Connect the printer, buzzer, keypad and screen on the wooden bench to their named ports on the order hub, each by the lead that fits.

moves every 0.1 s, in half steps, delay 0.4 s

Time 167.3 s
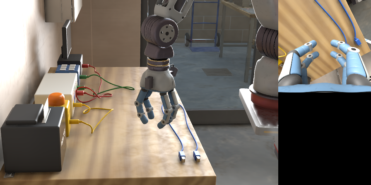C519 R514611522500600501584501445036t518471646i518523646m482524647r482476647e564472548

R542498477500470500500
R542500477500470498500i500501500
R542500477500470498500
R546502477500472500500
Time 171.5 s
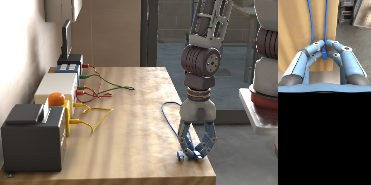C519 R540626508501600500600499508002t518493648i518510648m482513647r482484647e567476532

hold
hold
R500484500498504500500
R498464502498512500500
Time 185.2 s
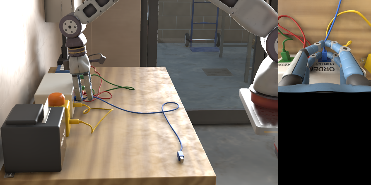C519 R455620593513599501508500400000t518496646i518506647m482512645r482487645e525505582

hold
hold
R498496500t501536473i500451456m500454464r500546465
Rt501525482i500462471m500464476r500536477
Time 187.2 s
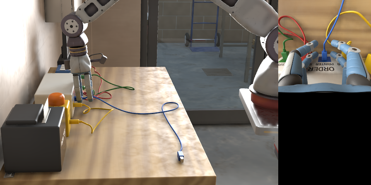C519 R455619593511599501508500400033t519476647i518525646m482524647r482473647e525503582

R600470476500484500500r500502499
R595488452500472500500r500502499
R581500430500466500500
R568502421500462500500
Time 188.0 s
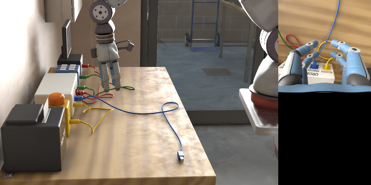C519 R479607584510599503526500403033t519476647i518525646m482524647r482476647e544482577

R554504421498454500500
R552504421498454500500
R550504421498454500500
R550502419498454502500
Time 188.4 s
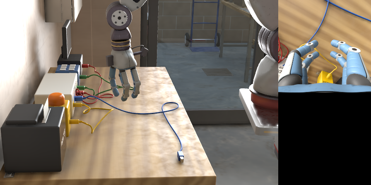C519 R490607568508600505551501414033t519476647i518525646m482524647r482476647e552476567

R550504419498456500500
R552504419498456500500
R552504417498456500500
R554502415496456500500
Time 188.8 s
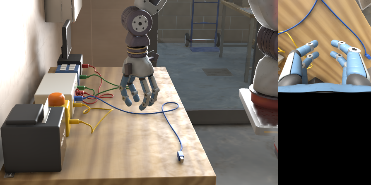C519 R503608549505600507580500440033t519476647i518525646m482524647r482476647e559473559

R556504413496458500500
R554506411498462500500
R552514417498468500500
R545524429498472498500
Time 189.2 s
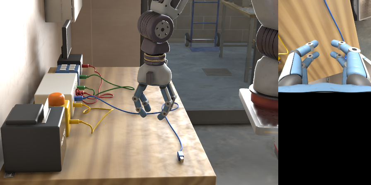C519 R514609531501600507595501470033t519476647i518525646m482524647r482476647e565471550

R527534455498482498500
R510540482498490500500
R502526498
hold
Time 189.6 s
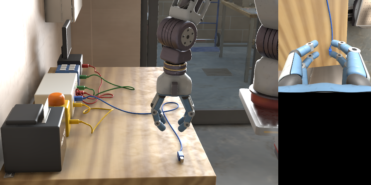C519 R525611513499600506600501498033t519476647i518525646m482524647r482476647e570471541

hold
hold
R494504500502500482500t500504500i500498501m500496500r500504500
R488510498503500464500t500505500i500494501m500495500r500505500
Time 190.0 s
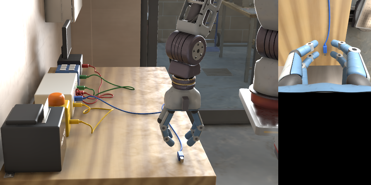C519 R529618507499600505600501507033t519476647i518525646m482524647r482476647e568474535

R484512496503500456500t500505500i500491500m500495500r500505500
R488508496503500456500t500505500i500494500m500495500r500505500
R488510498503500458500t500505500i500495500m500495500r500505500
R488512498503500462500t500510497i500486495m500486495r500514495
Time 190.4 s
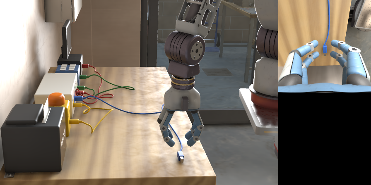C519 R529618507504600506600496507032t519477647i518525646m482523647r482476647e566475535

R492518498502500476500t500501500i500498500m500499500r500501500
R498526498m500501501r500499501
R500526500
R498520500
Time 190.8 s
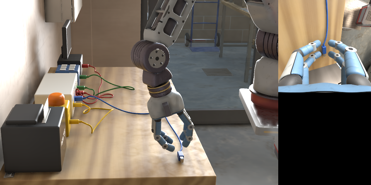C519 R527620506535593508593465507017t519484647i518517647m482517647r482483647e552485532

R500512500500500498500m500501500
R502510502502500494500
R506508502502500494500m500495499
R510506502m500494499
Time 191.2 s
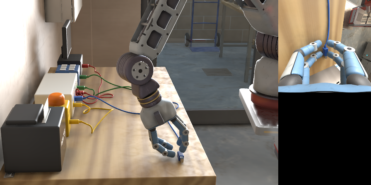C519 R526624506545589508589455506013t519485646i518514646m482514647r482486646e546492530

R512504502m500493499
R514504502500500504500
R514504502500500508500m500494499
R514504502500500514500
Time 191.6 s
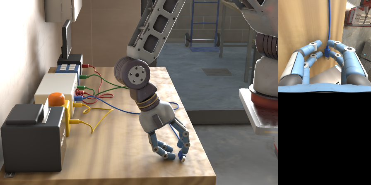C519 R526626506548587509587451506014t519485646i518515647m482519647r482486646e544494530

R514504502498500520500r500498501
R514506502499500528500t500501500i500499500m500497499r500499500
R514506502499500532500t500504499i500493498m500492497r500506498
R516508502499500536500t500512495i500482492m500481492r500517493
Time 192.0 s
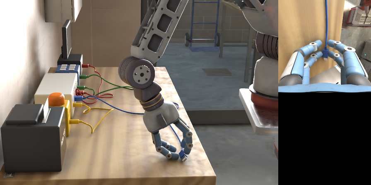C519 R529626506546588508588453506013t519485646i518515647m482516647r482486646e546492530

R514510504493500544500t500518492i500473486m500471486r500526487
R510510504489502546500t500496502i500506502m500498500r500498502
R508506502491500530500
R504506500496500512500i500511504
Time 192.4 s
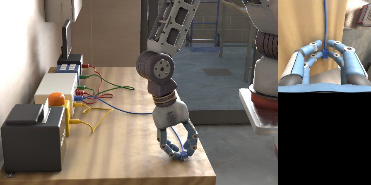C519 R531626506529595507595470507010t519487646i518513646m482515647r482487646e553486530

Rr500498502
Ri500502501m500497501
Rt500500501i500499500m500500501r500498501
Rt500504500i500495500r500499500
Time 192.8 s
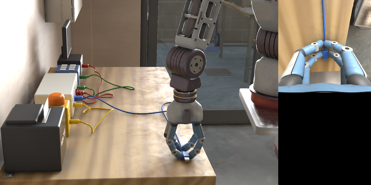C519 R532627507502600501600498507003t519489646i518508644m482515646r482487646e563479531

Rt500505500m500501500
Rt500505500i500495500
Rt500505500i500495500
Rt500505500i500495500
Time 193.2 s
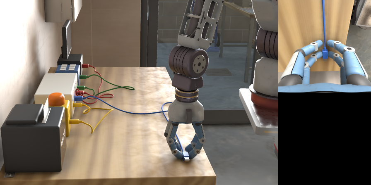C519 R532627507501600500600499507011t519487647i518514647m482515647r482486647e563478532

Rt500505500i500495500
Rt500506500i500494500
Rt500506499i500493499
Rt500503499i500496499m500498500r500501500
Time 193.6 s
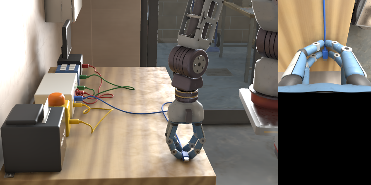C519 R532627507501600501600499507000t519492647i518508647m482516647r482486646e563478532

Rt500518490i500476486m500477490r500522490
Rt500531479i500459469m500459475r500540475
R502508502t500539470i500450453m500451461r500548461
R502496502
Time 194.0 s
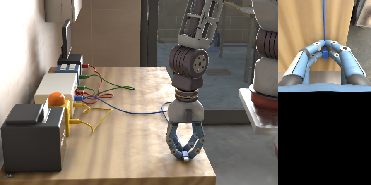C519 R532627506500600501600500507000t519494648i518507648m482516647r482485646e563478531

R500480502t500536472i500451455
R500464500m500453462r500547462
R500458500
R500472500
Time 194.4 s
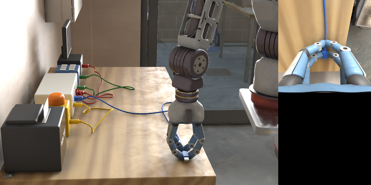C519 R532627507501600501600499507000t519497646i518506647m482513646r482488645e563478531

R500490500
hold
hold
R490482498500506500500
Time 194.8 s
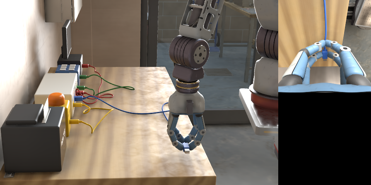C519 R532620507501600501600499507000t519497646i518506647m482513646r482488645e567475535

R476466498500514500500
R458466499498528500500
R444480497498538500500
R438490495500544500500
R442496495500546500500
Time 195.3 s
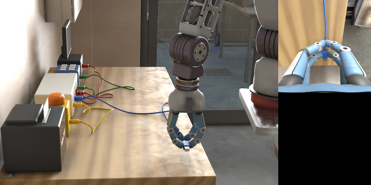C519 R531618507501600501600499506000t519497646i518506647m482513646r482488645e568474536

R444498497498548502500
R448500495498548502500
R448502495498548502500
R450502493500548500500
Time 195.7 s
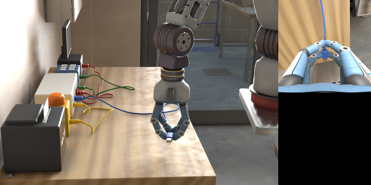C519 R521613506501600500598499480000t519497646i518506647m482513646r482488645e566474539

R450502493500548500500
R450502493498548502500
R448504493498548502500
R446504491500546502500
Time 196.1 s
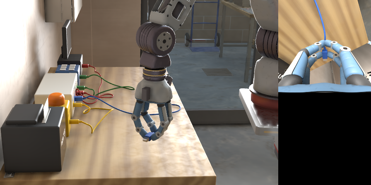C519 R509613505500600499585500447000t519497646i518506647m482513646r482488645e560477538

R444508491500546502500
R442508491498548502500
R440510489498546502500
R436512489500544502500
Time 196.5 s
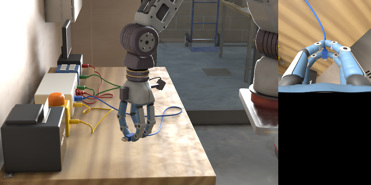C519 R500613504499600498564499423000t519497646i518506647m482513646r482488645e555481537

R434518489500538502500
R434520491500530500500
R444518493500518500500
R456516495
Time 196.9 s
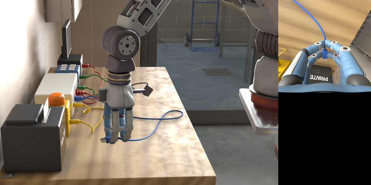C519 R485615502497600499530499405000t519497646i518506647m482513646r482488645e548487536

R476508496
hold
hold
hold
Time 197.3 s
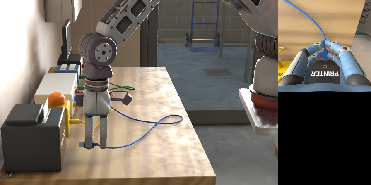C519 R472619500497600500508500400000t519497646i518506647m482513646r482488645e539496534

R492502500500500504500
R484502500500500506500
R480504502500500506500
R482502502500500506500
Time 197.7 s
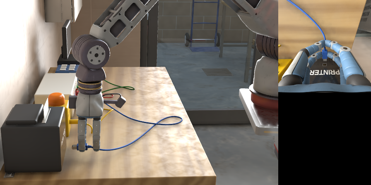C519 R469620500497600500508500400000t519497646i518506647m482513646r482488645e537499533

R484502500
R488500498
R488502498
R490500500
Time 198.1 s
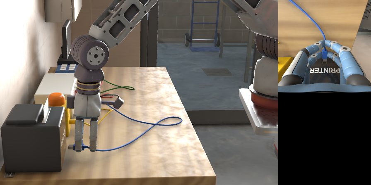C519 R466621500493600500508500400000t519497646i518506647m482513646r482488645e537499533

R490500500
R490498498
R488500498
R486500498
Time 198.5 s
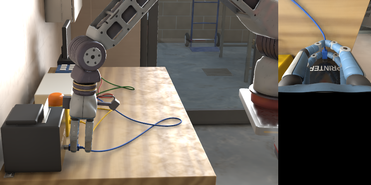C519 R463621500492600500508500400000t519497646i518506647m482513646r482488645e536501533

R486500500
R484500498
R482498498
R478498498
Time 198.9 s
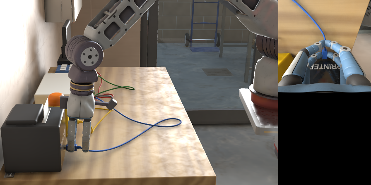C519 R462621500492600500508500400000t519497646i518506647m482513646r482488645e535502533

R476498498
R480498498m500453463r500547463
hold
R480500498
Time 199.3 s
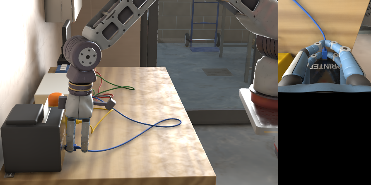C519 R461621500493600500508501400000t519497646i518506647m482513645r482488645e534503533

hold
hold
R490500498
R498500500
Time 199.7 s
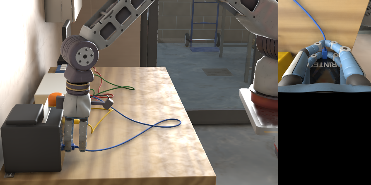C519 R460621499493600500508501400000t519497646i518506647m482513645r482488645e534504533

R502502500
R502502500
hold
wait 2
Rt500535472i500451455
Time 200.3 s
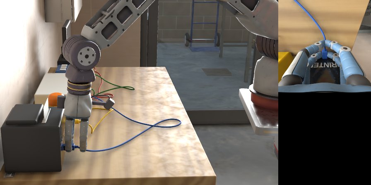C519 R460621500492600500507500400000t519497646i518506647m482513645r482488645e534502533

Rt500524482i500462471m500463476r500536476
Rt500500496i500491492m500488494r500511494
Rt500482501i500515500m500509501r500491501
Rt500479501i500520500m500512501r500488501
Rt500481502m500513501r500487502
R498500500t500493500i500510501m500507501r500493501
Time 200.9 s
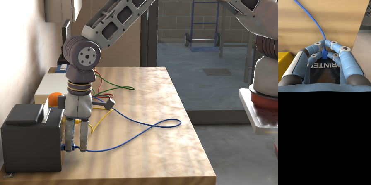C519 R460621499492600500508500400000t519497646i518506647m482513646r482488645e535502533

Ri500502500m500502500r500498500
Rt500502500m500499500r500501500
Rt500501500
hold
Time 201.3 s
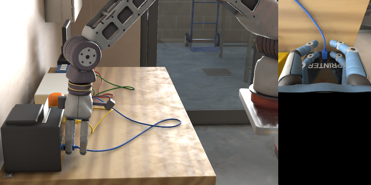C519 R460621499492600500508500400032t519475647i518523646m482524647r482476647e535502533

hold
R504474500t500496500i500504500m500504500r500496500
R514450502t500493500i500507500m500507500r500493500
R544440505r500493500
R576448506t500496500
R596450508i500502500
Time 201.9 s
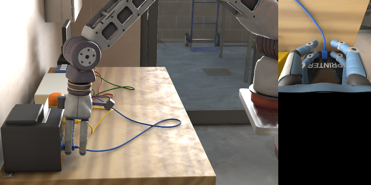C519 R460621499492600500508500400032t519476646i518524646m482524647r482476647e534503533

R598456508
R590452508
R576450506
R558458505
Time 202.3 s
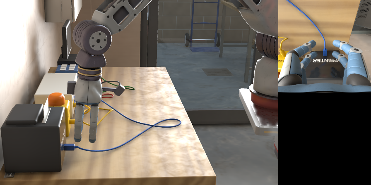C519 R469610500492600500508500400045t519469646i518530646m482531647r482469647e543492536

R540470503
R522484502
hold
hold
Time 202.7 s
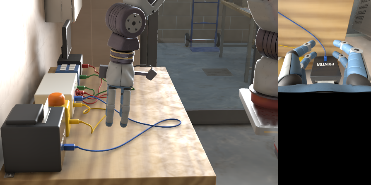C519 R488599502491600500508500400047t519468646i518531646m482531647r482468647e558478540

hold
hold
hold
hold
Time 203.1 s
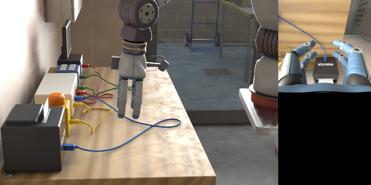C519 R494595502492600500508500400047t519468646i518531646m482531647r482468647e563474541

hold
hold
hold
hold
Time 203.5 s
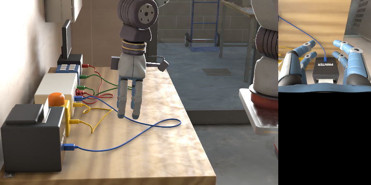C519 R494595502492600500508500400047t519468646i518531646m482531647r482468647e563474541

hold
hold
hold
hold
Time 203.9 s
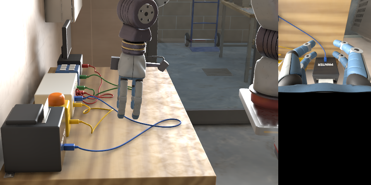C519 R494595502492600500508500400047t519468646i518531646m482531647r482468647e563474541

done
